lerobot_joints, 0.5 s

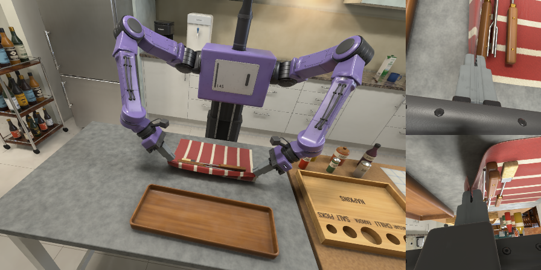R joints 131 42 15 102 12 -48 81, 486 -208 76, 0 65 -76, -100 -4 -4, 1. L joints 130 26 15 105 31 -40 70, 487 129 74, 1 -64 -77, -100 4 -4, 2. Torso joints 783. Base. Camera 1047 -55 584, -82 -5 -56, -13 99 10
{"right_j1.pos": 130.9, "right_j2.pos": 42.1, "right_j3.pos": 15.0, "right_j4.pos": 102.3, "right_j5.pos": 11.7, "right_j6.pos": -47.8, "right_j7.pos": 80.9, "right_grip.pos": 1, "left_j1.pos": 130.3, "left_j2.pos": 25.6, "left_j3.pos": 15.0, "left_j4.pos": 104.9, "left_j5.pos": 31.5, "left_j6.pos": -39.7, "left_j7.pos": 70.5, "left_grip.pos": 2, "t1.pos": 782.6, "forward.pos": 0.0, "left.pos": 0.0, "turn_left.pos": 0.0}

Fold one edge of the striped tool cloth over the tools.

{"right_j1.pos": 139.4, "right_j2.pos": 52.9, "right_j3.pos": 9.5, "right_j4.pos": 116.8, "right_j5.pos": -3.9, "right_j6.pos": -41.3, "right_j7.pos": 61.9, "right_grip.pos": 1, "left_j1.pos": 134.9, "left_j2.pos": 34.5, "left_j3.pos": 14.4, "left_j4.pos": 119.5, "left_j5.pos": 19.3, "left_j6.pos": -29.5, "left_j7.pos": 47.2, "left_grip.pos": 0, "t1.pos": 783.2, "forward.pos": 0.1, "left.pos": 0.0, "turn_left.pos": 0.0}
